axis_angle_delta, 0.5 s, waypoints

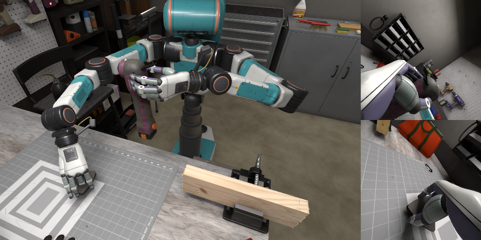R 754 -136 27, 0 0 -100, 68 73 0, 27, tips 18 16 127, 24 81 124, 6 36 104, -21 91 121, -32 109 93. L 572 9 355, -5 -100 8, -100 5 0, 51, tips 14 -15 122, 20 -81 123, 3 -81 123, -12 -82 120, -29 -78 107. Camera 1033 293 634, -72 -26 -64, -35 94 1

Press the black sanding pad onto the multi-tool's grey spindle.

right position: -2.9 -1.6 9.8; rotation: 0.72 0.45 -0.52 10.6; gripper: 1.2; thumb: -0.6 1.8 -0.3; index: -0.1 -0.6 0.0; middle: 0.0 0.1 0.1; ring: 0.4 -1.3 0.0; little: 0.1 -0.1 0.0
left position: -0.1 -0.1 0.3; rotation: -0.89 -0.40 -0.20 0.3; gripper: 3.7; thumb: 0.6 -3.7 -1.3; index: 0.0 2.1 -0.3; middle: 0.0 1.6 -0.4; ring: 0.0 0.7 -0.1; little: 0.0 0.1 0.0
